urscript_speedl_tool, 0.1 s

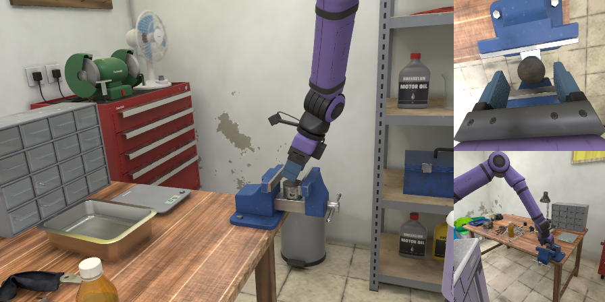R 146 339 920, -37 91 18, 41 -1 91, 69. Camera 480, -2 29 96, 100 8 0

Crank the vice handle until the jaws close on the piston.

speedl(in_tool([-0.061, -0.023, -0.110, 0.01, 0.60, 0.01]), a=5)
rq_move(67)
